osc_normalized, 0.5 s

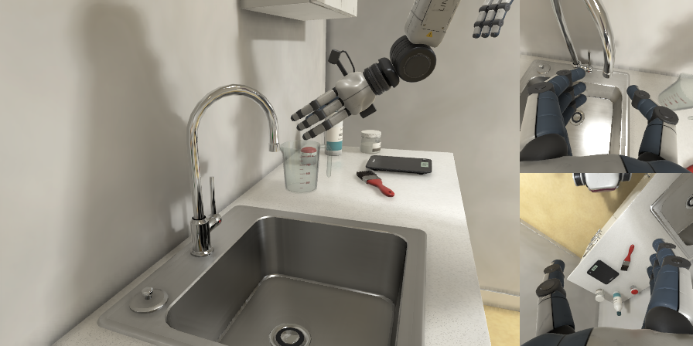R 460 13 1360, 0 0 -100, 0 100 0, 126, tips 0 -75 145, 23 74 147, 0 74 147, -23 74 147. L 512 515 1187, 55 64 -53, 76 -65 1, 62, tips 0 41 145, 23 -39 147, 0 -39 147, -23 -39 147. Camera -201 905 1332, 89 -34 -31, -37 -93 -4

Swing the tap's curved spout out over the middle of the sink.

[0.000, -0.001, 0.000, 0.000, 0.000, 0.000, -1.00, 0.000, 0.000, 0.000, 0.000, 0.000, 0.000, 0.000, 0.000, 0.000, 0.000, 0.000, 0.000, 0.195, 0.209, -0.138, 0.000, 0.000, 0.000, 0.19, 0.000, -0.026, 0.001, 0.000, 0.034, -0.002, 0.000, 0.034, -0.002, 0.000, 0.034, -0.002]
